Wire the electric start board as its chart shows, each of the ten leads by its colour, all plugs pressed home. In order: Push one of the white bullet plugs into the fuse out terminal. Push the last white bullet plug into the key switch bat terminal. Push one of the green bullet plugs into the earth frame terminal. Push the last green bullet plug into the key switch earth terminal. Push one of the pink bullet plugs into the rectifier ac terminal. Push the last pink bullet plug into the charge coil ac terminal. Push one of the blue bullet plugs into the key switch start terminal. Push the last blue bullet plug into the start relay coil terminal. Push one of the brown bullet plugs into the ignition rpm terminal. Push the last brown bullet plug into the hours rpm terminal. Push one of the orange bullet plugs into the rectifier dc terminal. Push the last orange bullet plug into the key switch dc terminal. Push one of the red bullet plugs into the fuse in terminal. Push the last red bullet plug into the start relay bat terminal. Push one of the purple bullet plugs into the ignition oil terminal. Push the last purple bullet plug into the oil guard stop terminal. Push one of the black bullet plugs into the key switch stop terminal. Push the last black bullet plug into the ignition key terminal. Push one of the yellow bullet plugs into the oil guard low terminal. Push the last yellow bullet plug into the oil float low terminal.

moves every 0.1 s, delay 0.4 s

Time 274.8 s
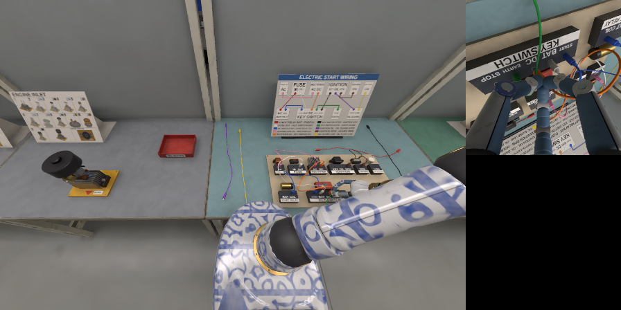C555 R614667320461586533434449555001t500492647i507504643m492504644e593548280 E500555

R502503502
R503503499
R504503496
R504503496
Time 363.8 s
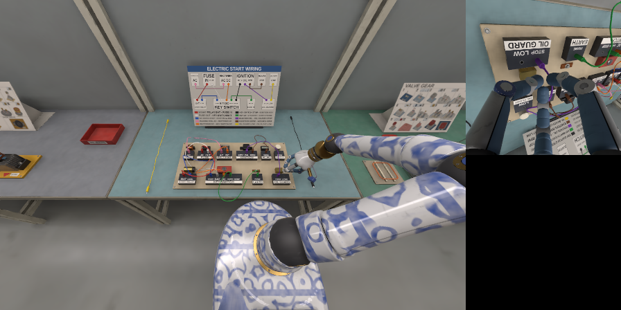C555 R563656345461592501420466550008t500492646i512507646m488507647e587545284 E500555

R500493506488507492500
R501496503494503496500
hold
R500500500500500499500
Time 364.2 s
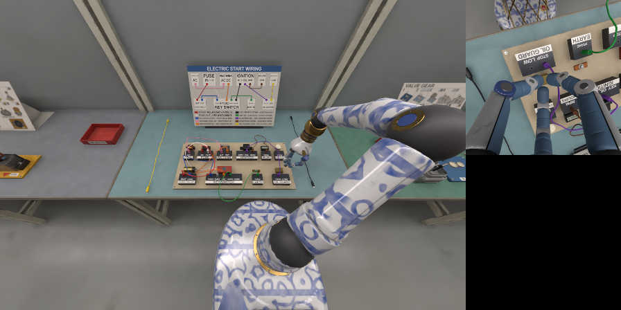C555 R564650349479593469433509573008t500492646i512507646m488507647e577545301 E500555

hold
B500499500
B499494500
B496485500
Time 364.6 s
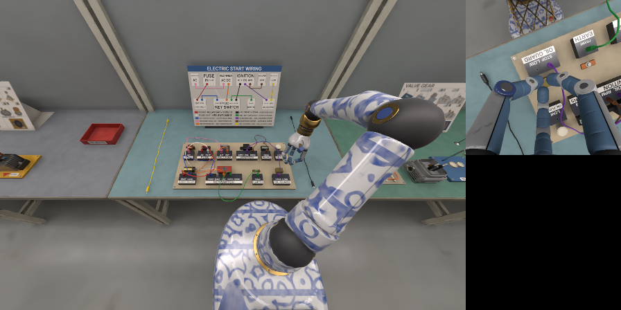C555 R564649349481592465435515575008t500492646i512507646m488507647e576546304 E500555

R501500500 B493475500
B492467500
B491461501
B490459501
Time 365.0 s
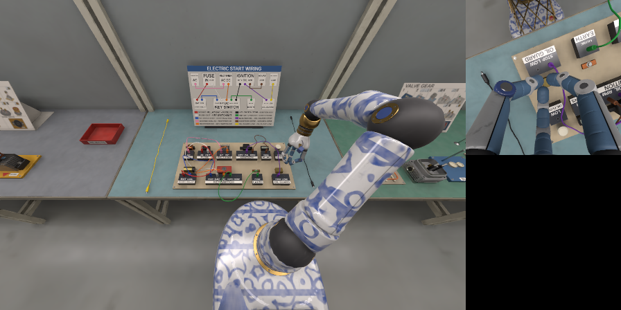C555 R564649349482592465435516575008t500492646i512507646m488507647e577546303 E500555

B490460500
B491464500
B492470500
B495480500
